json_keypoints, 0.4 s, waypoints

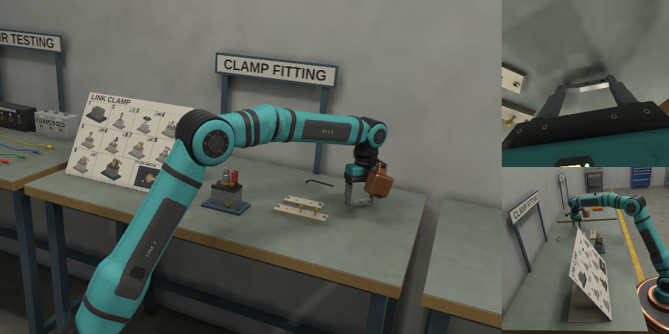R 755 -492 889, 0 0 -100, 68 -73 0, 78. Camera -683 -714 1482, 87 36 -34, 40 -91 5
{"arm": {"points": [754.9, -491.7, 1008.8, 722.1, -456.1, 888.6, 788.6, -528.1, 889.1]}}

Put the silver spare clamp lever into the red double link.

{"arm": {"points": [715.9, -421.3, 1045.3, 673.2, -409.2, 925.5, 755.8, -439.9, 925.3]}}
